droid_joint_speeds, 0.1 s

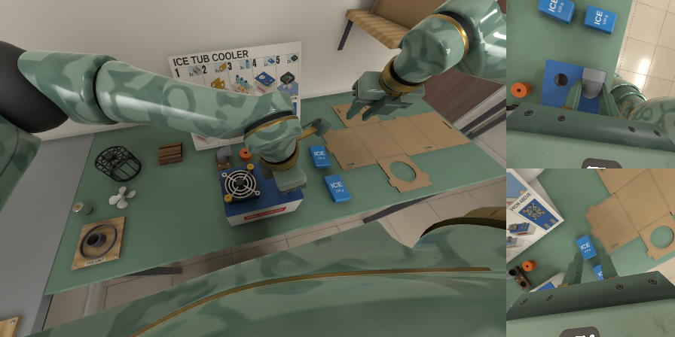R joints 116 85 -100 134 -136 106 38, 405 -381 214, 31 -12 -94, -39 -92 -1, 30. L joints 105 -5 -99 108 -114 71 2, 303 -157 155, -1 -33 -94, -100 5 0, 31. Torso joints 298. Base. Camera 147 -20 518, 50 -14 -85, -28 -96 0

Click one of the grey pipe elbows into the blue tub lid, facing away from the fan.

[0.00, 0.01, 0.00, 0.00, 0.00, 0.00, 0.00, 0.73, -0.03, -0.02, -0.03, -0.03, -0.04, -0.01, 0.05, 1.00, 0.000, 0.000, 0.000, 0.00]
